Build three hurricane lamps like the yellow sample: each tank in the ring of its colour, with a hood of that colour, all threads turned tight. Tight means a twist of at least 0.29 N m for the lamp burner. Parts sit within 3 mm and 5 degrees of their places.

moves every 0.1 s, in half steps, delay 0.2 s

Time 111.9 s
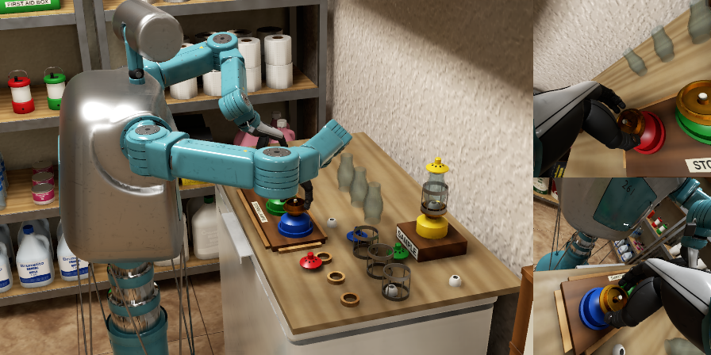C525 R512707652500600501416500555055t515512624i521582625m504582625e501651578 L496707710501600500427500432055t516489625i521418625m504418625e461640764

R500510498t500504500i500495500m500495500 L498510500t500496500i500505500m500505500
R500518498i500495500m500495500 L498518500t500501500i500505500m500505500
R500520500498526500500t500506500m500499500 L500520500500528500500i501500500m500505500
R502520500498566500500t501520497i499490498m500496499 L500520498500570502500
R504520499498594498500t502532492i499483496m500493499e470498422 L499518496498600502500i500499500e458484567
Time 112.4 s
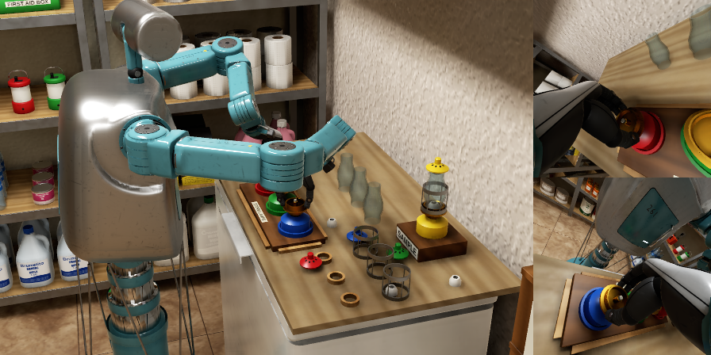C525 R511708652500600501407499537046t515514624i521575626m504575624e504652585 L496708711501600501443501418048t516487625i521425625m503425624e465642757

R504518499498604498500t503534491i499480495m500491498e463490418 L497518495499610504500m501503501e445484580
R502518500498606500500t503534491i499478495m501489499e458490423 L495518497499614504500e435494584
R502520500498606500500e460486433 L493518497499614504500e426500580
R502518500498600500500e466482450 L493518497499606504500e434500568
R502520500498588500500m500490498e475482466 L492518500499594504500e448498547
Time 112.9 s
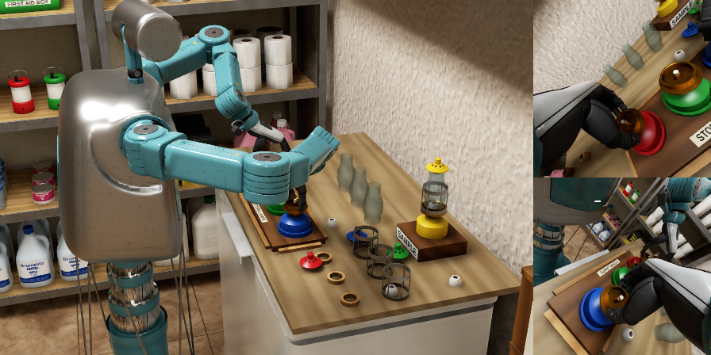C525 R512708653500600500471500596044t516516624i522576625m504574624e494649566 L496708710501600501400501498049t516489624i521424625m504426624e451637776

R502520498498580502500 L492518502499584504500e463488528
R502520498498570502500 L494518501499574504500e478482513
R502518500498560502500e500510498 L495518503499566506500t500494500i500503500m500500501e494478501
R502518500498556502500 L495518503499560506500t500482498i500511498m501504500
R502518500498558502500 L497518505501558504500t502470494i500519496m501508499e502512502
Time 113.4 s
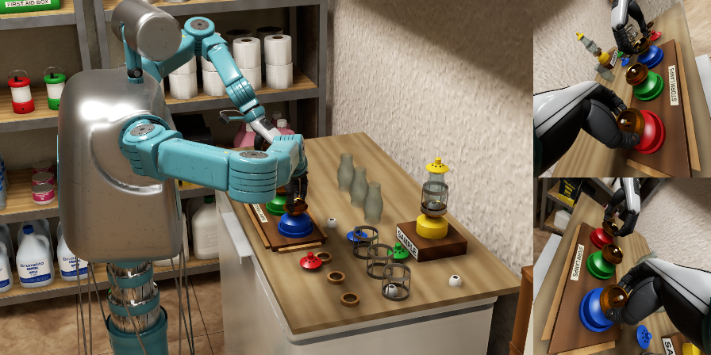C525 R512708653501600501537499593044t516516624i521575625m503574624e490646560 L496708709501600500424501565048t516488624i521424625m504425624e442632782

R502518500498560502500 L499518504501560504500t503466492i500520495m501510499e503554514
R502518500498560502500 L499518504501564504500t502466491i499521494m500511498e507582515
R502518500498562502500 L498518502501568504500t502466491i499522494m500511498e512590508
R502518500498574502500 L499518504501580504500e528578488
R504518499498592502500 L499518504503596504500e546556466
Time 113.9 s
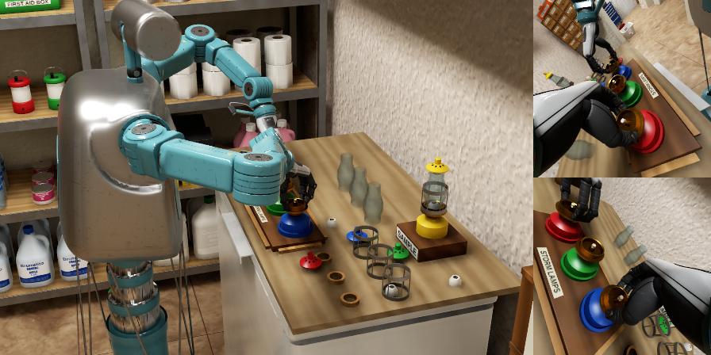C525 R512708653501600501575499566044t515516624i521576626m503574624e492648563 L495708710501600500463501593044t516485624i521426625m504426624e442639784

R504518499498602502500 L499518504502608502500e561538447
R504518499498606502500 L501518504502612502500e566526434
R504520499500606502500e535512605 L501518504502612502500e568518423
R502520500500604502500e527482603 L501518504502610502500e563510418
R502518500498574502500e515470575 L503518504502580502500
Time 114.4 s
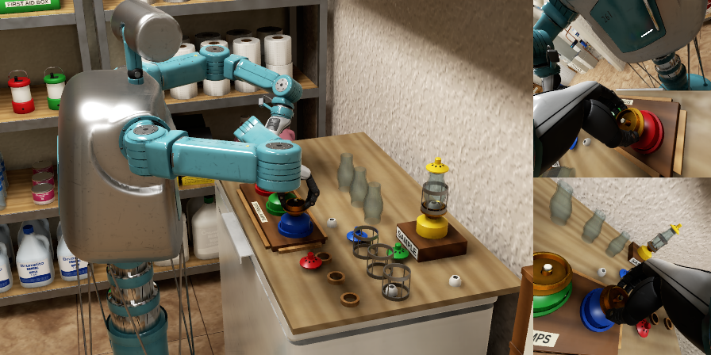C525 R512708653501600501598499479044t515516624i521575625m503574624e504651588 L495708710500600499557501582044t516485624i521426625m504427624e457653771

R502518500498536502500e505486538 L502516502502538500500
hold
hold
R502506500t503531492i499481495m501492498e500494498 L502504502t502469492i499520495m501509498
R502496500t501514498i500491499m500496500e499482496 L502494502t500486498i500509498m500504499
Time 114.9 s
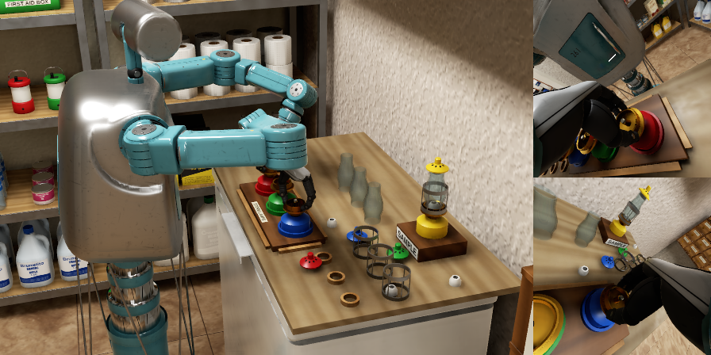C525 R513708653501600499585499447044t514516624i521575626m503574624e506646598 L494708710500600499582501557043t516485624i521426625m504427624e463653763

R502494500t499500500i500501500m499500500e499484496 L502490502t500501500i500500499m500501500
R500492500500494500500t500499500m500501500 L500490500502494500500t500502500i500499500m500499500
R500494500500458500500t500498500i500502500m500501499 L500494498502458500500t500502500i500498500m500499500
R500498502502420500500t500498500i500503500m501502500 L500498498500416498500t500501500i500497501m500498500
R498500500502400500500t500497500i500504500m500504500e473486407 L500502498500394498500t500503500i500496500m500496500e438492578
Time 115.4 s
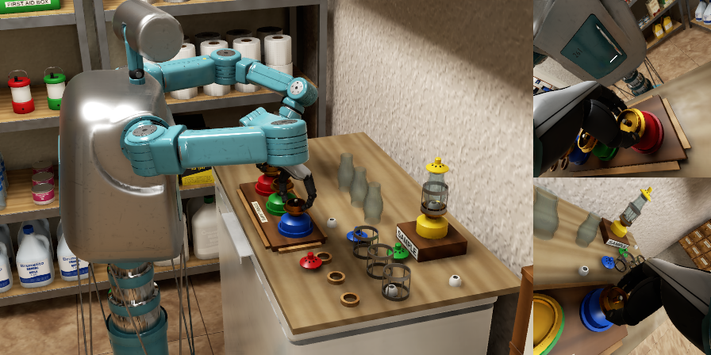C525 R513707653500600499588500452047t514514624i521577626m503576625e506643597 L495707710500600500580500560047t516487625i522425625m504425624e462652764

R498500500500396500500t500493500i500507500m500508501 L500502498500390500500t500506500i500492500m500490500
R498502500500396500500t500495500m500506501 L502500498498390500500t499504500e433476564
R498502500500398500500t500498500m501504501 L502502500498392500500m500495501
R498500500502410500500 L502500500498404498500t499500500e452450534
R498500500502424502500 L502500498498418498500t500499500
